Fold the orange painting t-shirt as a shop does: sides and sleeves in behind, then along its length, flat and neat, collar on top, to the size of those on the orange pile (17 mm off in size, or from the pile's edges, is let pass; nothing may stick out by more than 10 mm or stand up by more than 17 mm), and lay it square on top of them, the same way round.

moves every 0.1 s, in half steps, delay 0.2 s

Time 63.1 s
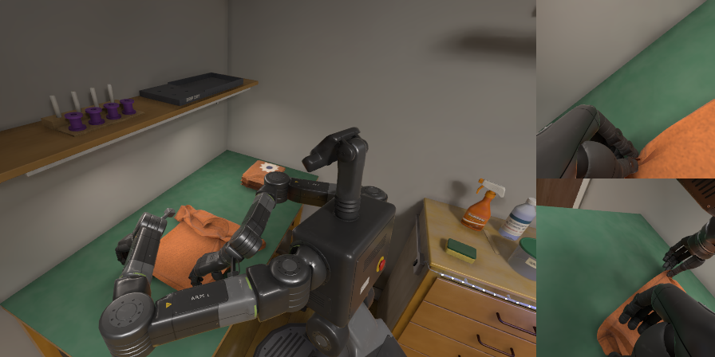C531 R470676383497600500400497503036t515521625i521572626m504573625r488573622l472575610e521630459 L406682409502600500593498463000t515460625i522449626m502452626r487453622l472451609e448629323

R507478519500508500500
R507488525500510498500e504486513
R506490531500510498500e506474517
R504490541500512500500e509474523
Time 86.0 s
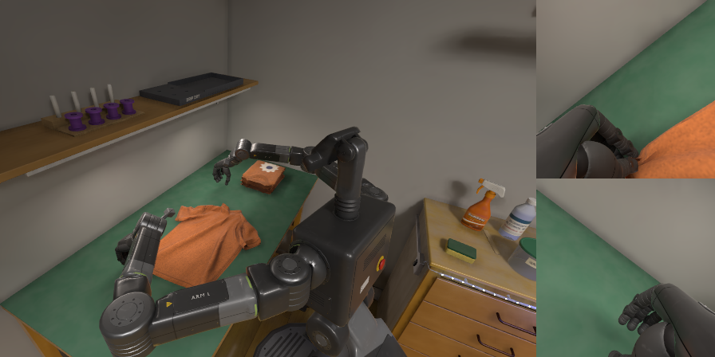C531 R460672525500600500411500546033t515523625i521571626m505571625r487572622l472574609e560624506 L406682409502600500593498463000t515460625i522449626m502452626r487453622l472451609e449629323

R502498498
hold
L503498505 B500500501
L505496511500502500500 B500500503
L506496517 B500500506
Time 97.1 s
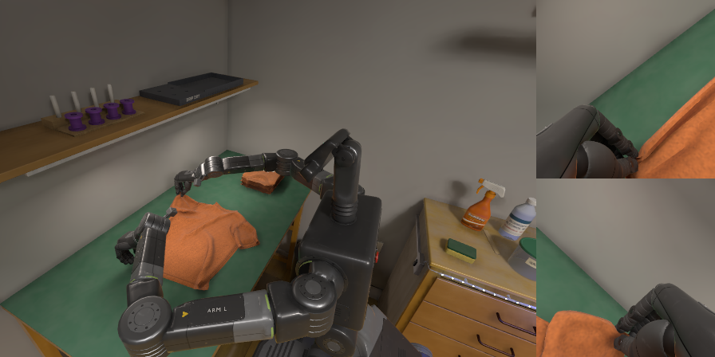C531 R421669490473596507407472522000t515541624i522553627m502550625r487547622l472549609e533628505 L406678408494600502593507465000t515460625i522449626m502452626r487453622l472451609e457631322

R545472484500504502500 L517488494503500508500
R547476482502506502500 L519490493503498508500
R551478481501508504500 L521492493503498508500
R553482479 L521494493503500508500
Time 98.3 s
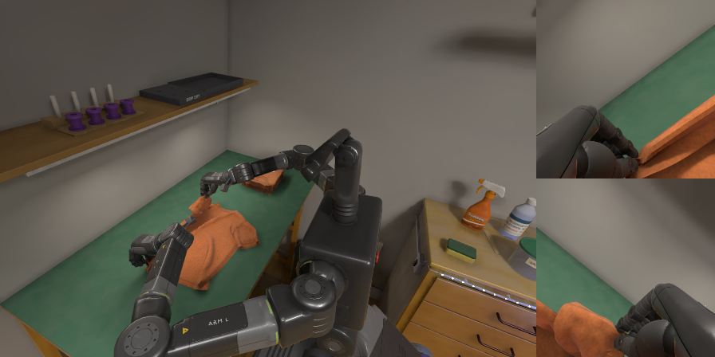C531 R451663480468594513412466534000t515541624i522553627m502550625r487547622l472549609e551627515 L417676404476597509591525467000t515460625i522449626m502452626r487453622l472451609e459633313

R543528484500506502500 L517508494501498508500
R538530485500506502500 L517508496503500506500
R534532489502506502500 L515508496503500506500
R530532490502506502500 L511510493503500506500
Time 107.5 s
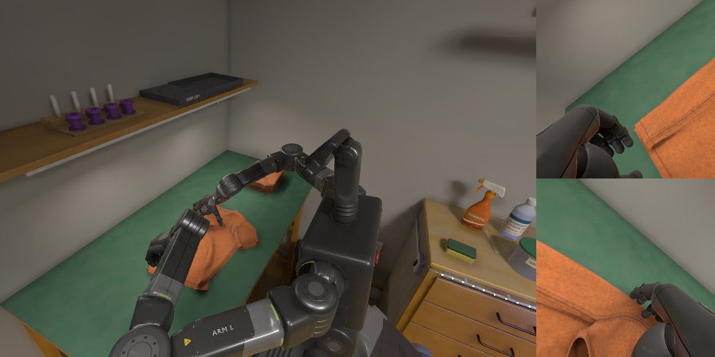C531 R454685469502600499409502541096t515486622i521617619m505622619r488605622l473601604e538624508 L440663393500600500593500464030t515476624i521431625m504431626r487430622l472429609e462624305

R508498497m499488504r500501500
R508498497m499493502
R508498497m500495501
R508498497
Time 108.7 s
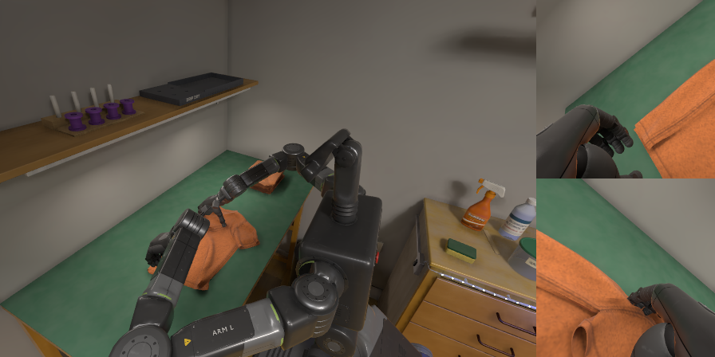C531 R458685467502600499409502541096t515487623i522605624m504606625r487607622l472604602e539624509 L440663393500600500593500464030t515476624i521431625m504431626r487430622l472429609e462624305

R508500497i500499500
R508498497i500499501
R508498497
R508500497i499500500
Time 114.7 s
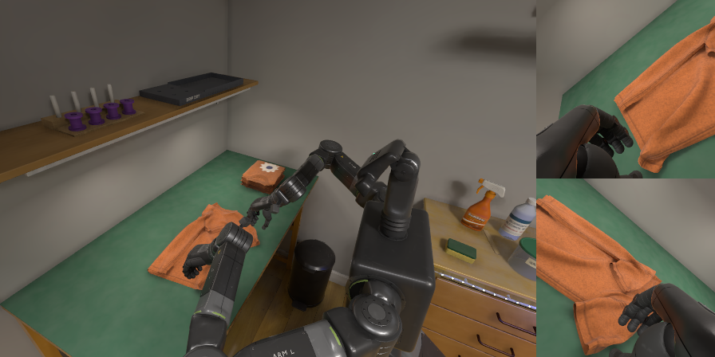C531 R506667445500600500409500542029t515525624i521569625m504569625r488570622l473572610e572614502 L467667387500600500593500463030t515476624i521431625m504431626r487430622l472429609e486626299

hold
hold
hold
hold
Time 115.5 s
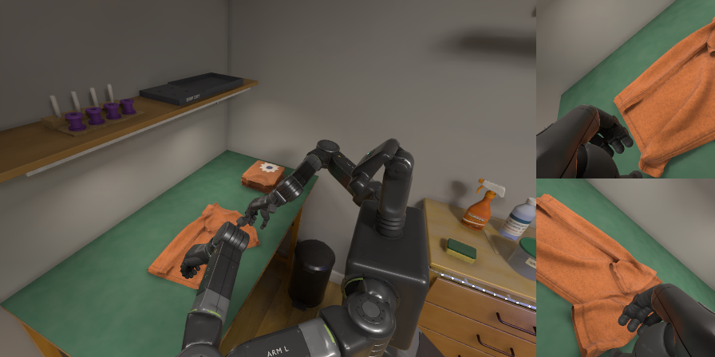C531 R505667446500600500409500542029t515525624i521569625m504569625r488570622l473572610e572614502 L466667388500600500593500463030t515476624i521431625m504431626r487430622l472429609e485626299

R502498498500488500500t500508499i500497500m500499500 L500506502t500490498i500505499m500503499
R502500498500482502500t500501500i500501500m500501500 L499510504500498502500t500499500i500501500m500501500
R504500499500478502500t500506499i500497500m500498500 L501512504t500492498i500505499m500504499
R504502499500476502500t500497500i500499500 L501514504t500503501i500500501m500501500
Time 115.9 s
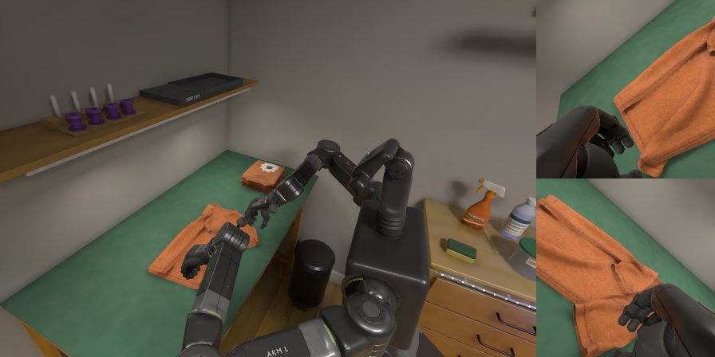C531 R505667445500600500408500538026t515528624i521569625m504569625r488568622l473571610e572614502 L466668388500600500593500463026t515473624i521432625m504432625r487432622l472431609e485626299

R503502496500476500500 L502516502502498502500t500496500i500502500m500501500
R503506496500474500500 L502516502t500504501i500498500
R503508496500472502500 L502516502i500499500m500499500
R503510496500470502500 L501518504500498502500
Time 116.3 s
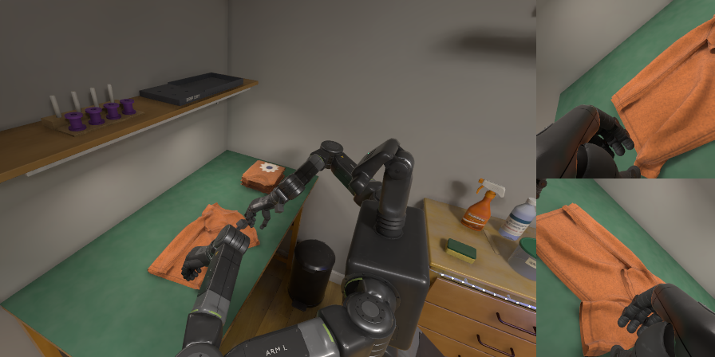C531 R505668445499600500403499522024t515528624i521567625m504568625r488568622l473570610e576616504 L466671389499600500594501465021t515470624i521435625m504434625r488433622l472431609e485628300

R503512496500470502500 L499520504
R503514496500470502500 L500520502502498502500
R502518498500470502500 L500518500
R501518496500470502500 L502518500
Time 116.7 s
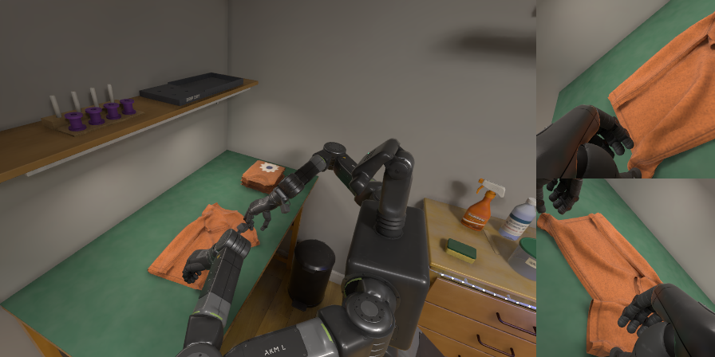C531 R506670444498600500400498502025t515527624i521567625m504567625r488568622l473570610e581618506 L466675389498600500594502466024t515472624i521434625m504433625r488433622l472431609e485630301

R501520496500470500500 L502518500
R501522496500472500500 L502516500
R503522496500474502500 L500516500
R503522496500476502500 L500514500
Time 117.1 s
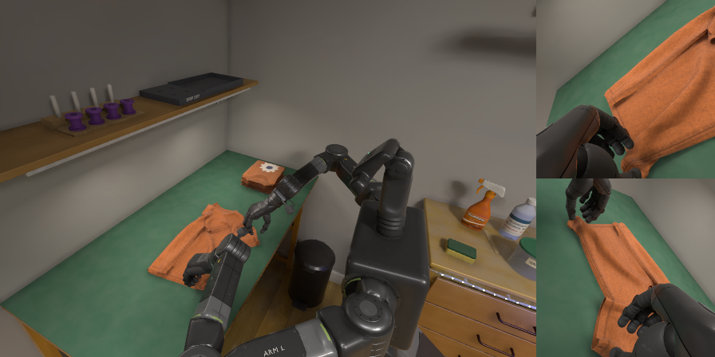C531 R505674444498600500402498480025t515527624i521567625m504567625r488568622l473570610e584621507 L466679390497600501594503466024t515472624i521434625m504433625r488433622l472431609e485633301

R502526498500478502500 L502514500
R500536498500482500500e498508500 L502510500
R500542498500486500500 L502510498
R500528498500492500500
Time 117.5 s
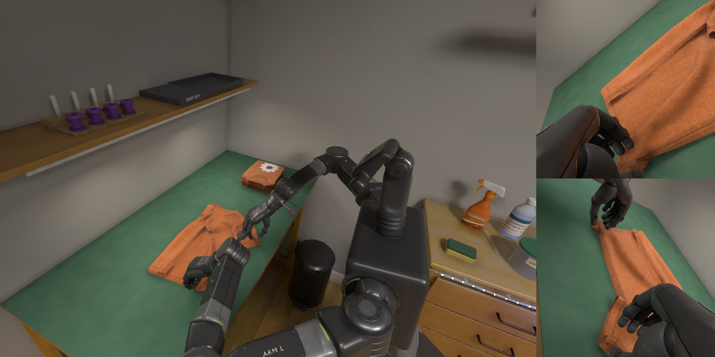C531 R505680443497600499408497462025t515527624i521567625m504567625r488568622l473570610e585623508 L466683390497600501594503466024t515472624i521434625m504433625r488433622l472431609e485635301

hold
hold
hold
L500498500
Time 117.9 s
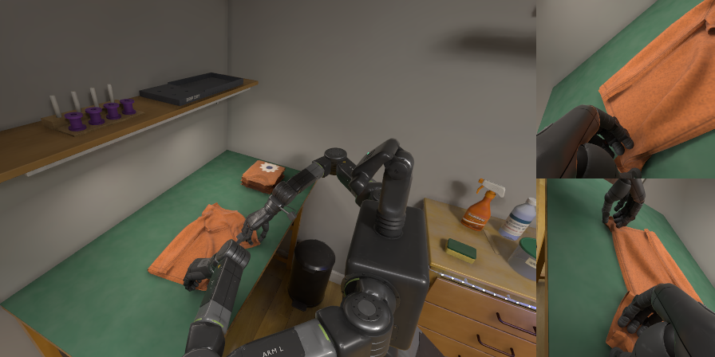C531 R505685443497600499410497458025t515527624i521567625m504567625r488568622l473570610e585625508 L466684390497600501594503466024t515472624i521434625m504433625r488433622l472431609e485635301

R502500498
Ri500501501
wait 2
R500500498
hold
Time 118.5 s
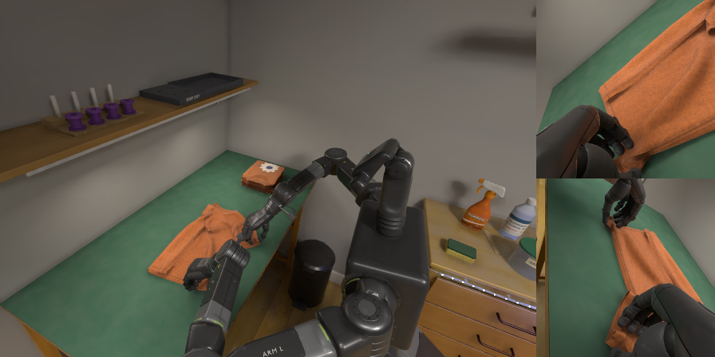C531 R505685443497600499409497458025t515527624i521566626m504567625r488568622l473570610e585625508 L465684390497600501594503466024t515472624i521434625m504433625r488433622l472431609e485635301

Rt500501500i500497500m500498500r500497500l500497500 Lt500498500i500503500m500502500r500503500l500503500
R502500498t500504501i500494500m500496501r500495500l500495500 Lt500496500i500505500m500504500r500505500l500505500
Rr500495500l500495500 Lt500496500i500505500m500504500r500505500l500505500
Rt500504500i500493499m500495500r500495500l500494500 Lt500496500i500505500m500504500r500505500l500505500
Rt500506499i500493499m500494499r500495500l500494500 Lt500497500i500505500m500504500r500505500l500505500
Rt500506500i500494500m500494500r500495500l500494500 Lt500497500i500505500m500504500r500505500l500505500
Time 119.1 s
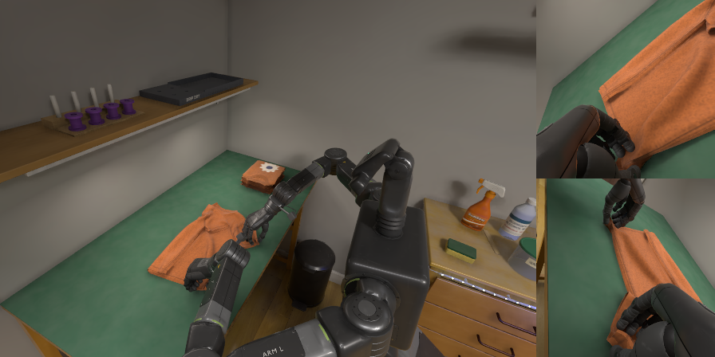C531 R505685443497600499409497458017t515530625i521561626m504563626r488562622l472564610e585625508 L465684390497600501594503466015t515468624i521439625m504438625r487439622l472437609e485635301

Rt500505500i500495500m500495500r500495500l500494500 Lt500496500i500506500m500504500r500505500l500505500
Rt500504500i500494500m500495500r500495500l500494500 Li500506500m500504500r500505500l500505500
Rt500505500i500493500m500494500r500495500l500494500 Lt500496500i500506499m500504500r500505500l500505500
Rt500506500i500493499m500494500r500495500l500494500 Lt500496500i500506499m500505500r500506500l501505500
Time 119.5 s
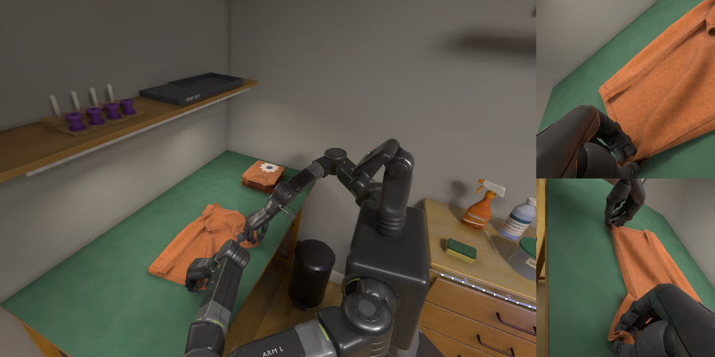C531 R505685443497600499409497458006t515536625i521556626m504557626r488556622l472556610e585625508 L465684390497600501594503466005t515464624i521446626m504443625r487445622l472444609e485635301

Rt500506500i500492498m500494500r500495500l500494499 Lt500496500i500505499m500505500r500506500l501505500
Rt500508499m500494499r500495500 Lt500495500i500505499m500505500r500505500l500504500
Rt500507499i500496499m500497499r500496500 Lt500494500m500505500l500503500
Rt502519493i499489496m501495497 Lt500492500m500505500
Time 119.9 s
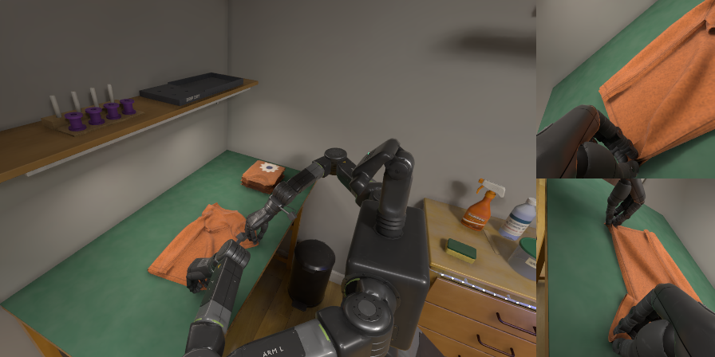C531 R505685443497600499409497458000t515538626i522552626m503551626r488550622l472549609e585625508 L465684390497600501594503466000t515463625i522449626m504448625r487452622l472450609e485635301

Rt504534484i497480491m501491495 Lt501482494i498511496m500504498
Rt506543474i496475487m502488493 Lt504466484i497519491m501509495
Rt506542475 Lt506455474i496526487m501512493
Rm503489494 Lt506456475
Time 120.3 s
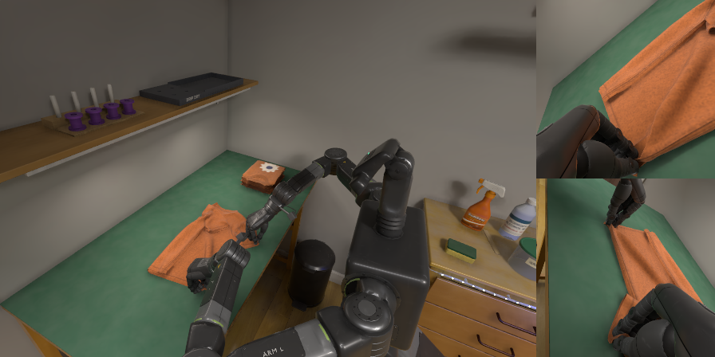C531 R505685443497600499409497458000t514542625i522550626m502549625r488547622l472549609e585625508 L465684390497600501594503466000t514461626i522449626m504451626r487453622l472451609e485635301

hold
R502502500t507539477
hold
hold
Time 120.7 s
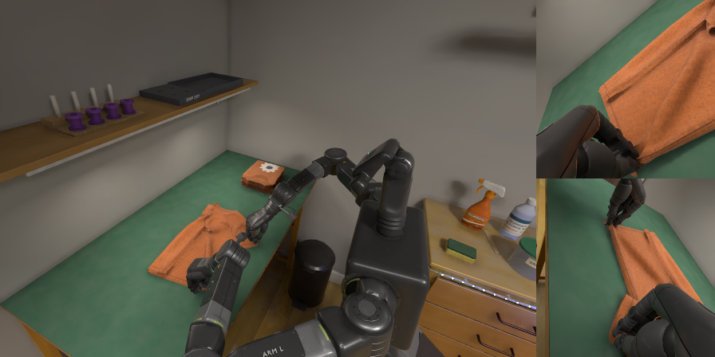C531 R505685443497600499409497458000t514543624i522550626m505550625r488547622l472549609e585625508 L465684390497600501594503466000t514460625i522450626m506451626r487453622l472451609e485635301

Rt506539477
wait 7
R506498501 L505494497
R510492503500498498500 L509490495
R516488504 L513488494e500488498
R518484504500498500500 L515488492498500500500
R519486507500496500500 L516488490498500498500
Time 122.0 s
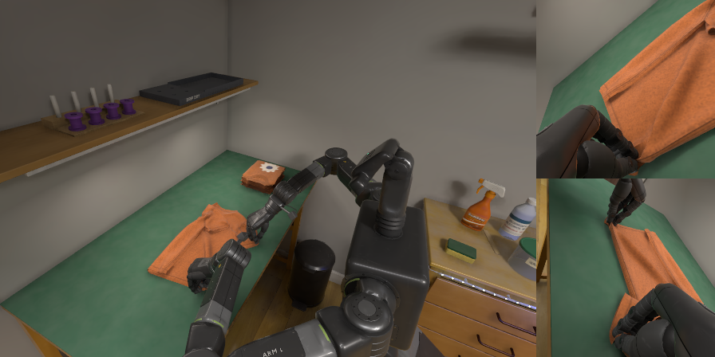C531 R507684444498600499410498457000t514543624i522550626m505550626r488547622l472549609e586624508 L467683389497600501594503466000t514460625i522450626m506451626r487453622l472451609e486634301

R519490507500496498500 L518490490
R521492507500496498500 L518494490
R523494507 L519496491500500498500
R523494509502496498500 L519496491
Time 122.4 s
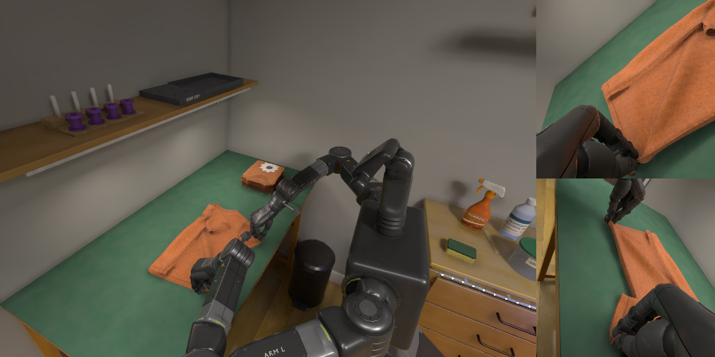C531 R511682445499600499411498455000t514543624i522550626m505551626r488547622l472549609e590623509 L470681387498600501594502466000t514460625i522450626m506451626r487453622l472451609e486633299

R523496507 L518496490498500498500
R519496507500498498500 L516498490
R517498506500498498500 L513498492
L509498495
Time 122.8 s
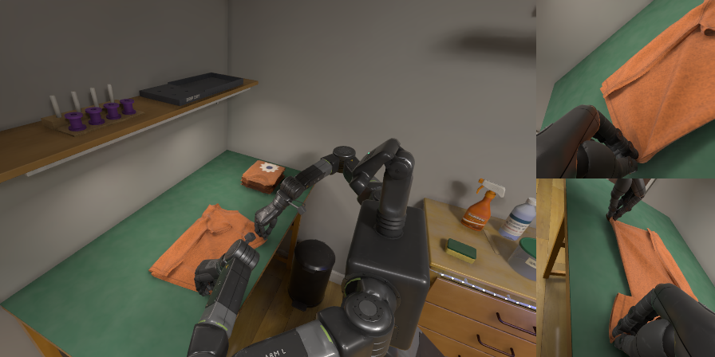C531 R515682447500600500412500453000t514543624i522550626m505551626r488547622l472549609e595623510 L473681386500600500594500467000t514460625i522450626m506451626r487453622l472451609e486633298

hold
hold
hold
R498490500500506500500 L500494498
R496482501500510502500 L500492500
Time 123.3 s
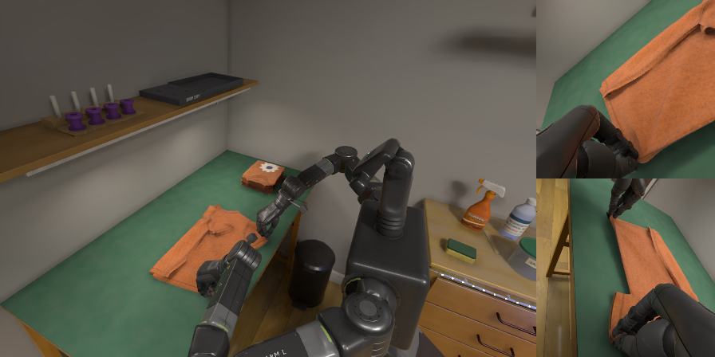C531 R516682447500600500412500452000t514543624i522550626m505551626r488547622l472549609e596623510 L474681385500600500594500467000t514460625i522450626m506451626r487453622l472451609e486633298

R492476501500514502500 L498490500
R490474503500516500500 L496490501
R485470504500518500500 L494488501
R483468506502520502500 L494486501
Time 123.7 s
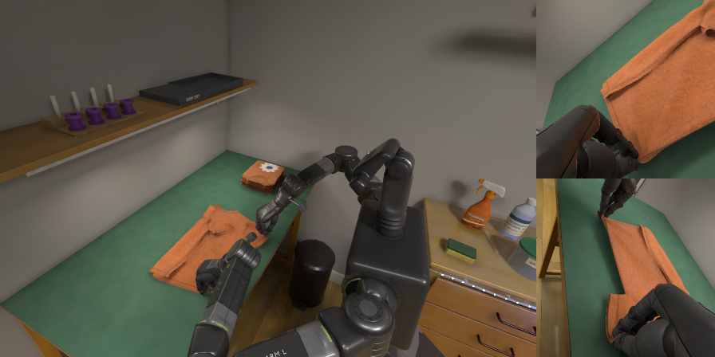C531 R514678448500600500408500461000t515543624i522550626m505551626r488547622l472549609e595621510 L474680385500600500594500467000t514460625i522450626m506451626r487453622l472451609e486632298

R479468507502522502500 L494486501
R477468507500524502500 L492486503502500502500
R472468510500524500500m500487493 L490488503
R468468512500526500500 L487488504
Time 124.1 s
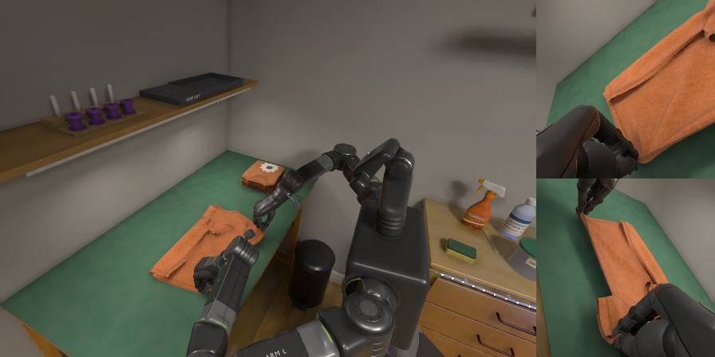C531 R510672450499600500403499475000t515543624i522551626m505551626r488547622l472549609e592619509 L472677386499600500594501466000t514460625i522450626m506451626r487453622l472451609e486632298

R464468511502526502500e467480489 L487488504
R462470513502528502500e467478489 L485488504500500502500
R460474514502528502500 L483488504
R455478516500528502500i496475487 L483490506
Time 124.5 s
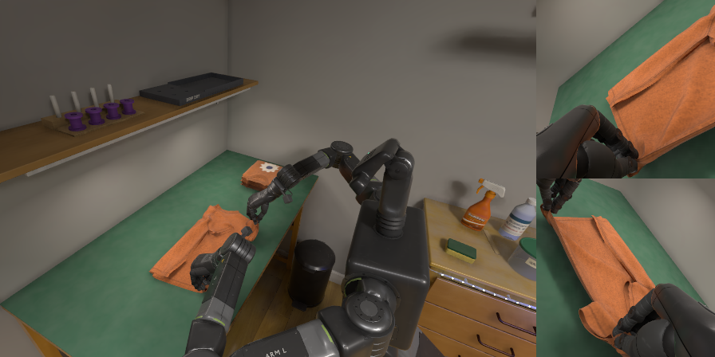C531 R503666452498600501400498493000t514543624i522551626m504550625r488547622l472549609e586615507 L469675387499600500594501466000t514460625i522450626m506451626r487453622l472451609e486631299

R453482518500528502500 L483492508
R451484517500530502500 L481492507502500502500
R449488517502530502500 L481494507e497492506
R449494517502530502500 L481496505
